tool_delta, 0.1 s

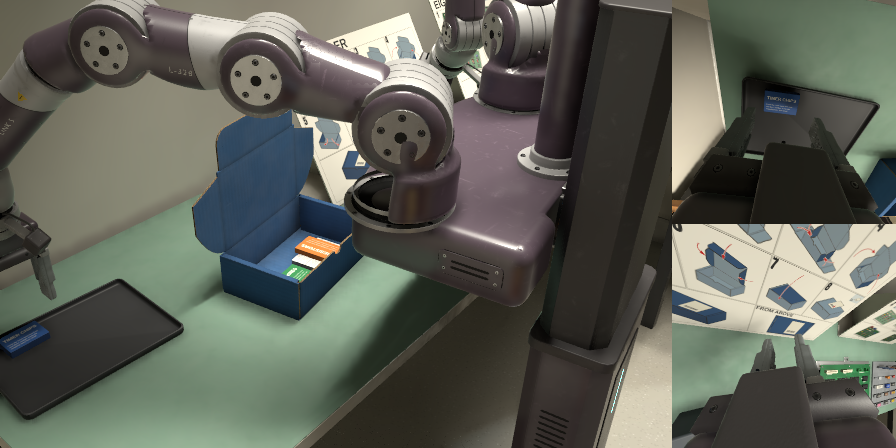R 178 538 1352, -19 79 59, 35 -50 79, 30. L -445 626 803, 2 100 0, 68 -1 73, 79. Base. Camera 701, 0 52 85, 100 0 0

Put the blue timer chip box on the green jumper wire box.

R500500500 L506495501501501496500 B500500500
